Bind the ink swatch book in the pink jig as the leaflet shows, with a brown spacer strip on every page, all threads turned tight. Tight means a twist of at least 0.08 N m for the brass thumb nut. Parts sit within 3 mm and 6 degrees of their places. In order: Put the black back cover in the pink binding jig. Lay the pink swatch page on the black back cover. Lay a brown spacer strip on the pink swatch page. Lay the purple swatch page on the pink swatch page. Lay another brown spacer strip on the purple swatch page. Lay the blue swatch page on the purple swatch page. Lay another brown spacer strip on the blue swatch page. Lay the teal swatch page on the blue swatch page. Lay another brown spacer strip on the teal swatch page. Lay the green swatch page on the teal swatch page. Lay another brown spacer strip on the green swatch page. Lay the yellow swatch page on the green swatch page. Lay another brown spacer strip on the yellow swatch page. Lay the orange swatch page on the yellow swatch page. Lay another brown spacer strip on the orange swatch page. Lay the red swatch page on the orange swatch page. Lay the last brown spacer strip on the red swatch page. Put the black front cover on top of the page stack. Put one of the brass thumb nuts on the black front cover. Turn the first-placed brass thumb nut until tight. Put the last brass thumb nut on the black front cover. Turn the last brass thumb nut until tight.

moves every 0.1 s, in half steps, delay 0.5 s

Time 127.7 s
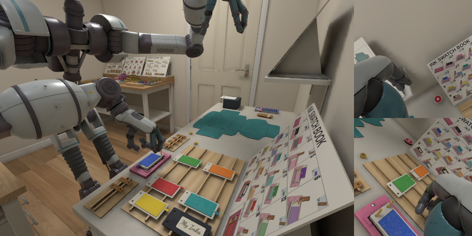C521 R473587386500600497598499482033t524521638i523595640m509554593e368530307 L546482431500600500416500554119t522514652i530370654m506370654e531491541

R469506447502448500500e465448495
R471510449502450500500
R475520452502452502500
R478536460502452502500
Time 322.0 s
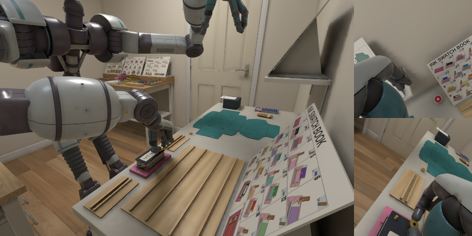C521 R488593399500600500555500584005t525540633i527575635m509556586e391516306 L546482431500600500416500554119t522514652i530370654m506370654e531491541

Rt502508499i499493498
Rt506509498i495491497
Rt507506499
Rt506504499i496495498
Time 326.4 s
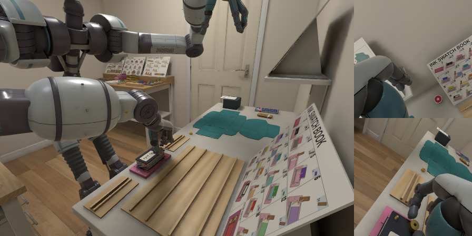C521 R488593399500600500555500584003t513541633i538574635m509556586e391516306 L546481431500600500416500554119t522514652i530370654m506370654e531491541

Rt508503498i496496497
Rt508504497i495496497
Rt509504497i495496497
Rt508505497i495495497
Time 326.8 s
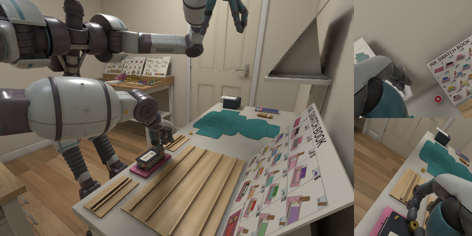C521 R488593399500600500555500584000t513547633i536569635m509556586e391516306 L546481431500600500416500554119t522514652i530370654m506370654e531491541

Rt508506497
Rt507506497
Rt503499500i499501500
Rt502496500i499504500
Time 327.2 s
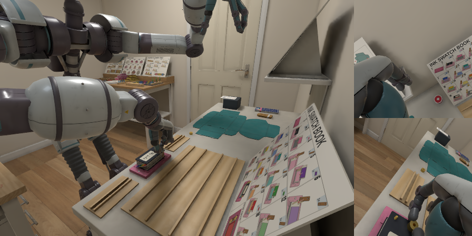C521 R488593399500600500555500584000t517544634i533571635m509556586e392516306 L547482431500600500416500554119t522514652i530370654m506370654e531491541

Rt501496499i499505499
Rt498497499i502504499
Rt493500500i507501500
Rt488503500i511497500
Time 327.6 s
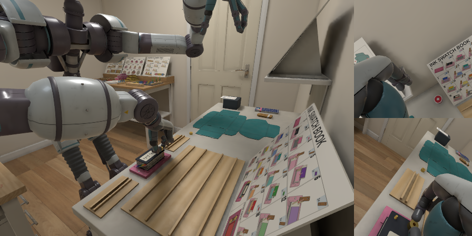C521 R488593399500600500555500584002t524542633i527573635m509556586e392516306 L546482431500600500416500554119t522514652i530370654m506370654e531491541

Rt488505500i511494500
Rt493506500i505494500
Rt500507499i499493499
Rt505508499i495492498
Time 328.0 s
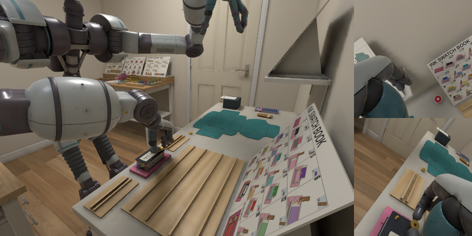C521 R488594399500600500555500584008t525538633i527577635m509556586e391516306 L546481431500600500416500554119t522514652i530370654m506370654e531491541

Rt506508498i495492497
Rt506504499i497495498
Rt507504498i497496497
Rt508504498i496496497
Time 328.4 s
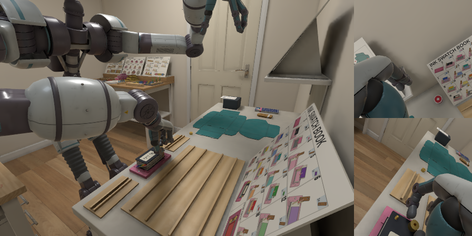C521 R488593399500600500555500584001t512542633i539573635m509556586e391516306 L546481431500600500416500554119t522514652i530370654m506370654e531491541

Rt508504498i495496497
Rt508504498i495496497
Rt508505497i495495497
Rt508505497i496495497
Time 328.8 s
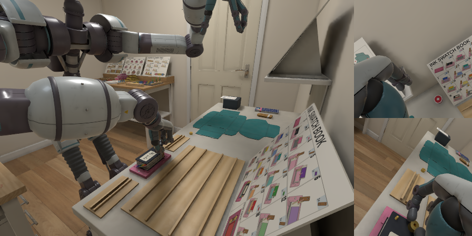C521 R488593399500600500555500584000t513546633i536569635m509556586e391516306 L546481431500600500416500554119t522514652i530370654m506370654e531491541

Rt508506497
hold
Rt502497500i499503500
Rt501495500i499506500
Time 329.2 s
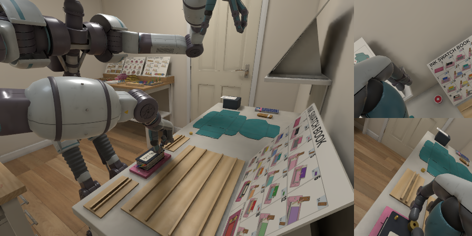C521 R488593399500600500555500584000t518544633i532572636m509556586e391516306 L546482431500600500416500554119t522514652i530370654m506370654e531491541

Rt499496500i500505500
Rt495498500i505502500
Rt490502500i510498500
Rt488505500i512495500
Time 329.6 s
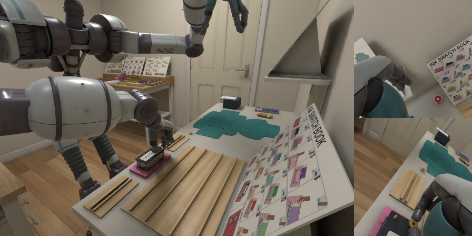C521 R489593399500600500555500584002t524542633i527573635m509556586e392516306 L547482431500600500416500554119t522514652i530370654m506370654e531491541

Rt491506499i508494499
Rt498507499i502494499
Rt503508499i496492498
Rt506508498i494492497
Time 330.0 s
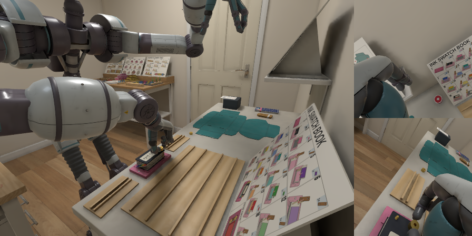C521 R488594399500600500555500584009t523538633i528578635m509556586e391516306 L546481431500600500416500554119t522514652i530370654m506370654e531491541

Rt506505499i496494498
Rt506504499i496495498
Rt507504498i496496497
Rt508504498i496496497
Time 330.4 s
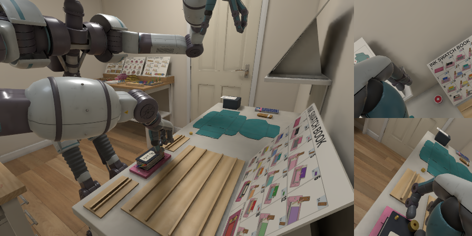C521 R488593399500600500555500584000t512544632i539572635m509556586e391516306 L546481431500600500416500554119t522514652i530370654m506370654e531491541

Rt509504497i496496497
Rt510504497i496496497
Rt510505497i496495497
Ri497495497
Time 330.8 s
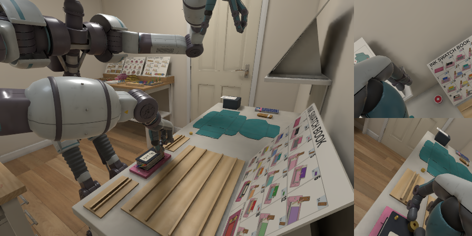C521 R488593399500600500555500584000t514546633i536570635m509556586e392516306 L546481431500600500416500554119t522514652i530370654m506370654e531491541

Rt506506497
Rt503499500i499502500
Rt502495500i499505500
hold
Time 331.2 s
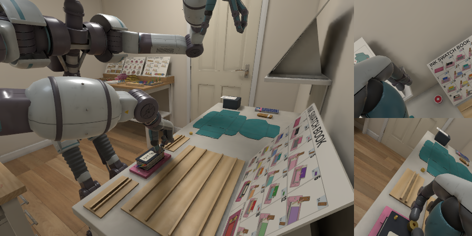C521 R489593399500600500555500584001t519543634i531572635m509556586e392516306 L547482431500600500416500554119t522514652i530370654m506370654e531491541

Rt497497500i503503500
Rt491500500i508499500
Rt487504500i511496500
Rt488505500i510495500
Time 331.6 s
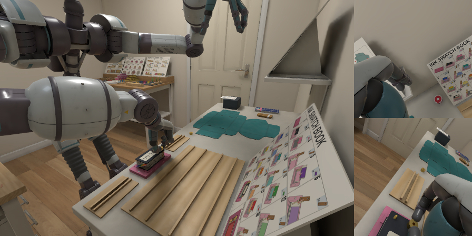C521 R488593399500600500555500584002t524542633i527573635m509556586e392516306 L546482431500600500416500554119t522514652i530370654m506370654e531491541

Rt495506499i504494499
Rt502508498i499493498
Rt506509498i495492497
Rt507506499
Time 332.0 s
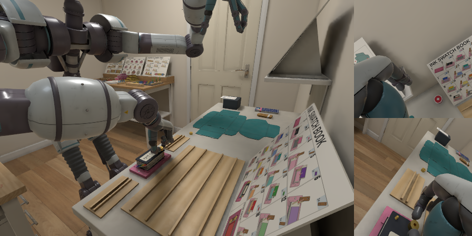C521 R488593399500600500555500584009t522538633i530578635m509556586e391516306 L546481431500600500416500554119t522514652i530370654m506370654e531491541

Ri496495498
Rt506504499i496495498
Rt507504498i496495497
Rt507504498i495495497
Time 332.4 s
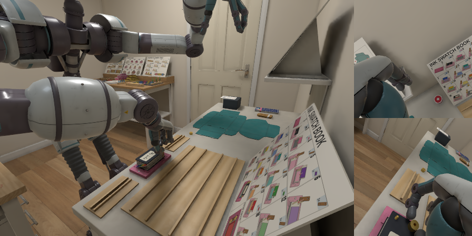C521 R488593399500600500555500584000t512545632i538570634m509556586e391516306 L546481431500600500416500554119t522514652i530370654m506370654e531491541

Rt508504497i495495497
Rt508505497i495495497
Rt508506497
Rt507506497i498495497
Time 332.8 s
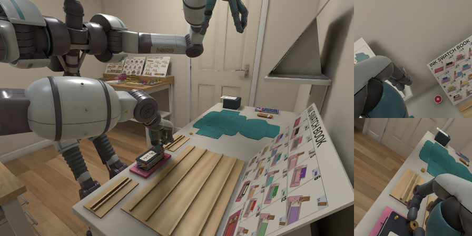C521 R488593399500600500555500584000t515546633i536570635m509556586e391516306 L546481431500600500416500554119t522514652i530370654m506370654e531491541

Rt504499499i499501499
Rt503497500i499504500
Rt502496500i499505500
Rt499497500i501504500
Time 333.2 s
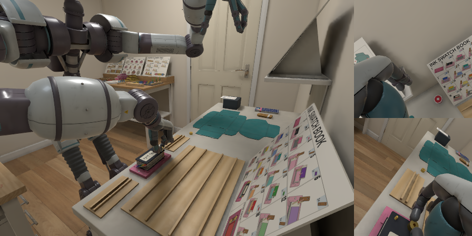C521 R488593399500600500555500584001t520543633i530572636m509556586e392516306 L546482431500600500416500554119t522514652i530370654m506370654e531491541

Rt493499500i505501500
Rt488502500i510497500
Rt487505500i511495500
Rt492506499i507494499
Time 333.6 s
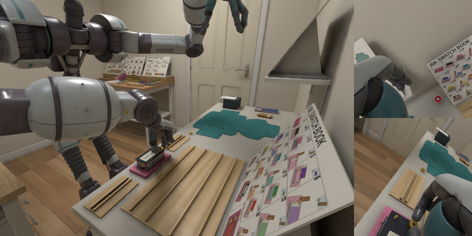C521 R488593399500600500555500584004t525540633i527574635m509556586e392516306 L547482431500600500416500554119t522514652i530370654m506370654e531491541

Rt499507499i501494498
Rt505508499i496492498
Rt507508499i495492498
Rt506505499i496495498
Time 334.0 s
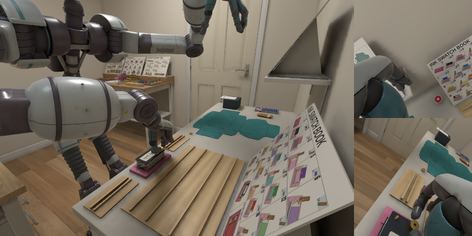C521 R488593399500600500555500584008t519538633i532577635m509556586e391516306 L546481431500600500416500554119t522514652i530370654m506370654e531491541

Rt507504498
Ri496496497
Rt508504497i496496497
Rt508504497i495496497
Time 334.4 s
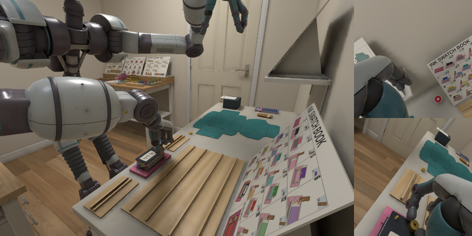C521 R488593399500600500555500584000t513546632i537569634m509556586e391516306 L546481431500600500416500554119t522514652i530370654m506370654e531491541

Rt509504497i495496497
Rt509505497i496495497
Rt508506497
Rt507507497i500495498
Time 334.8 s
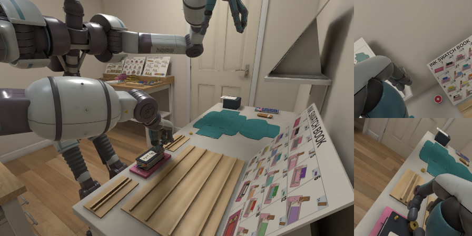C521 R488593399500600500555500584000t515545633i535570635m509556586e392516306 L546481431500600500416500554119t522514652i530370654m506370654e531491541

Rt503498499i500502500
Rt502496500i499505500
Rt500496500i499505500
Rt495498500i503503500
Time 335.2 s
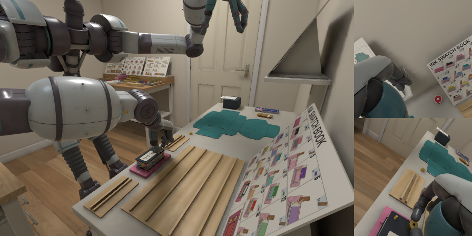C521 R489593399500600500555500584001t521542633i528572635m509556586e392516306 L547482431500600500416500554119t522514652i530370654m506370654e531491541

Rt490501500i509499500
Rt488504500i512496500
Rt490505500i509494500
Rt496506499i503494499
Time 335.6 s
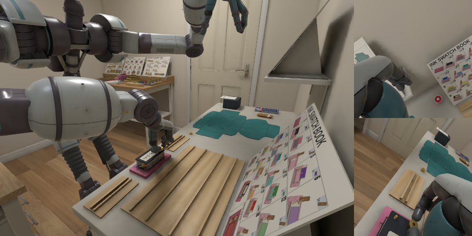C521 R488593399500600500555500584005t525540633i527575635m509556586e392516306 L547482431500600500416500554119t522514652i530370654m506370654e531491541

Rt502508499i497493498
Rt506509498i495492497
Rt507506499i496494498
Rt506504499
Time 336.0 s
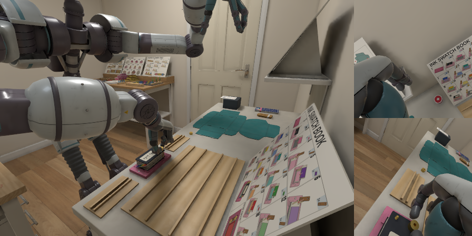C521 R488593399500600500555500584006t516540633i535576635m509556586e391516306 L546481431500600500416500554119t522514652i530370654m506370654e531491541

Rt507503498i496496497
Rt507503498i495496497
Rt508503497i495496497
Rt509504497i496495497
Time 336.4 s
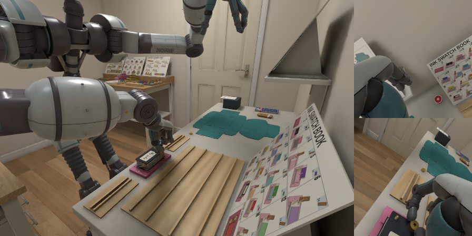C521 R488593399500600500555500584000t513547632i537569634m509556586e391516306 L546481431500600500416500554119t522514652i530370654m506370654e531491541

Rt509505497i496495497
Rt508506497i497495497
hold
Rt503499500i499501500
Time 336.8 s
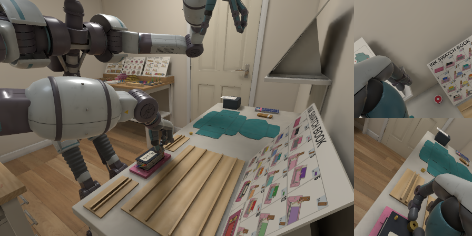C521 R488593399500600500555500584000t516545633i534571635m509556586e392516306 L547482431500600500416500554119t522514652i530370654m506370654e531491541

Rt502496500i499504500
Rt501495500i499505500
Rt498497500i502504500
Rt492499500i506501500
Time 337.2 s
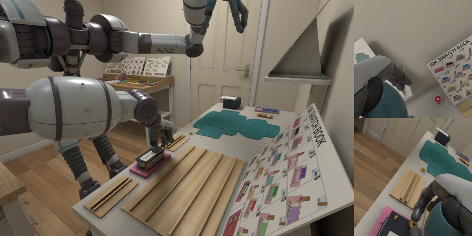C521 R488593399500600500555500584001t523542633i528572635m509556586e392516306 L547482431500600500416500554119t522514652i530370654m506370654e531491541

Rt488503500i511497500
Rt488505500i511495500
Rt494506500i506494499
Rt500507499i499493498
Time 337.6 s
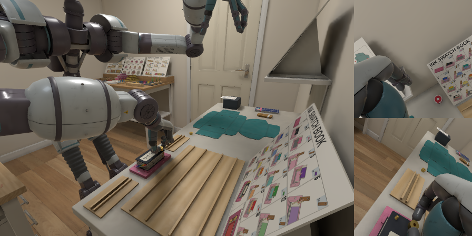C521 R488594399500600500555500584007t525539633i527576635m509556586e391516306 L546482431500600500416500554119t522514652i530370654m506370654e531491541

Rt505509498i495492497
Rt506508498i495492498
Rt506504499i497495498
Ri497495498
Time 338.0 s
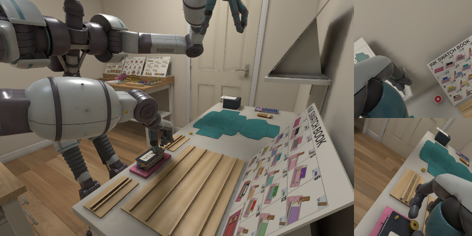C521 R488594399500600500555500584005t514540633i537575635m509556586e391516306 L546481431500600500416500554119t522514652i530370654m506370654e531491541

Rt508504498i496496497
Rt508504498i495496497
Rt509504497i495496497
Rt509505497i495496497
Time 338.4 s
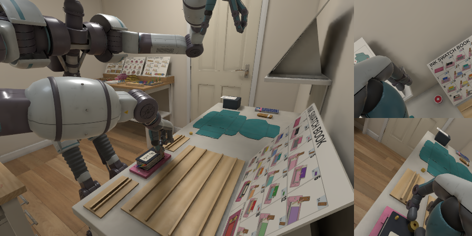C521 R488593399500600500555500584000t513546633i536569635m509556586e391516306 L546481431500600500416500554119t522514652i530370654m506370654e531491541

Rt509505497i496495497
Rt508506497
hold
Rt503503498i500497498
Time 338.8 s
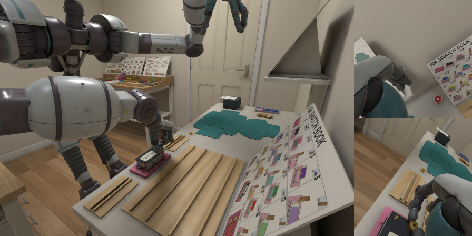C521 R488593399500600500555500584000t517544634i534571635m509556586e392516306 L546482431500600500416500554119t522514652i530370654m506370654e531491541

Rt503498499i500502499
Rt502495500i499506500
Ri499505500
hold
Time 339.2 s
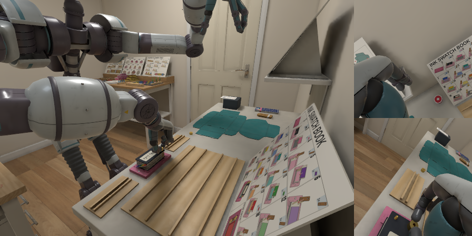C521 R488593399500600500555500584001t522542633i527572635m509556586e392516306 L546482431500600500416500554119t522514652i530370654m506370654e531491541

Rt499499500i500501500
Ri501500500
Rt501500500i499500500
Rt500500501i500501500m500499503
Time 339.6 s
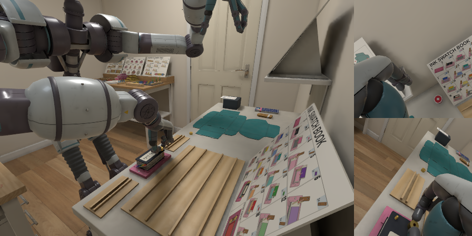C521 R488593399500600500555500584005t525540632i527575635m509556586e392516306 L546482431500600500416500554119t522514652i530370654m506370654e531491541

Rm500499506
Ri500501500m500499506
R500502500506500495500t499503500i500496500
R498504498517500488500t499505500
R496504496519500486500i500495500
R498502498511500493500t500499500i501495500
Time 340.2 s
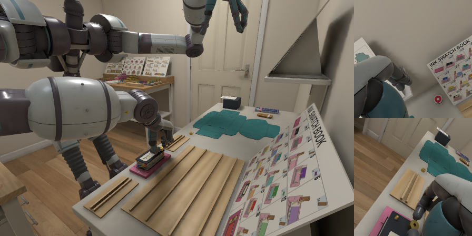C521 R488593399500600500555500584009t525537633i526578635m509555587e391516306 L546481431500600500416500554119t522514652i530370654m506370654e531491541

R500500500504500498500t501500499i501497499
Rt501507496i501492495m500500497
R500502500t502514493i502488492m500499496
R498502500t502515493i503487493
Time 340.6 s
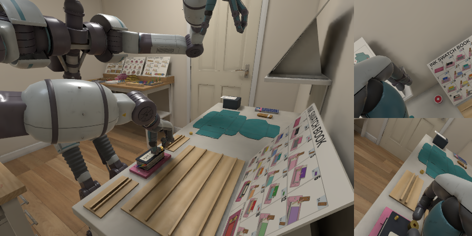C521 R488594400503600505554494584005t524540633i526576635m509554593e388518306 L547482431500600500416500554119t522514652i530370654m506370654e531491541

R498502498t502516494i503486494m500500496
R498504498500502500500m500500496
R496506500500510500500m500500496
R496506500500520500500t502514493i501485492m500500496
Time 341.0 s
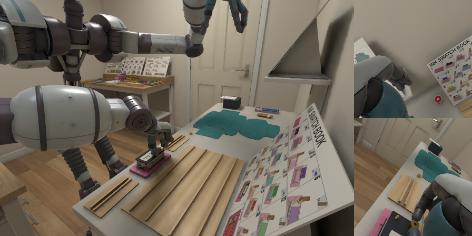C521 R488594399507599510554488583003t524541633i527573635m509554592e385519305 L547482431500600500416500554119t522514652i530370654m506370654e531491541

R498506500500526500500
R498506500500528500500m500500496
R498506498500530500500e478516500
R498506498502530500500m500501497
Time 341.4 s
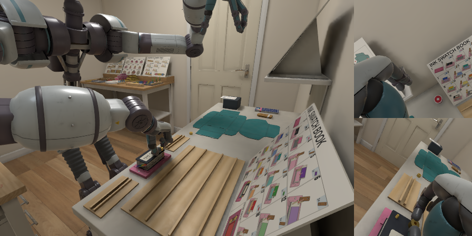C521 R488594399507599510555488583001t524543633i529574635m509554587e384519305 L546481431500600500416500554119t522514652i530370654m506370654e531491541

R500506498502524500500
R498506500500512498500
hold
hold
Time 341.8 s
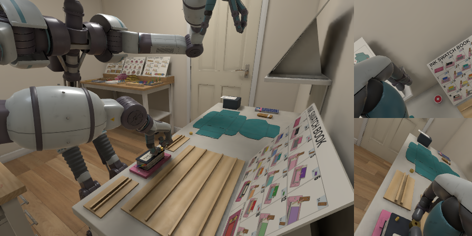C521 R488594399508599508567489573001t523543632i527574635m509554582e381521305 L546481431500600500416500554119t522514652i530370654m506370654e531491541

R500504500500498500500t504511495i502488494m500501499
R500502500502494500500t502504498i501496498m500500499
Rt500499500i500501500m500499500
R500502500m500499501
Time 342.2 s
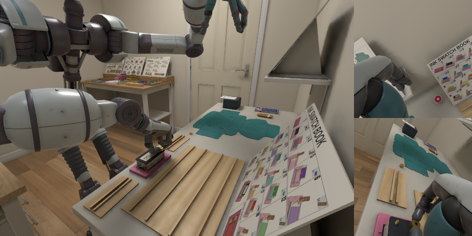C521 R488594399509599507578488562001t522543632i527574635m509555579e378524305 L546481431500600500416500554119t522514652i530370654m506370654e531491541

R500500500500500500500t500499500i500501500
R500498500500498500500t500499500i500501500
R502500500500484500500t500496500i499503500
R502500500500468500500t500496500i499503500
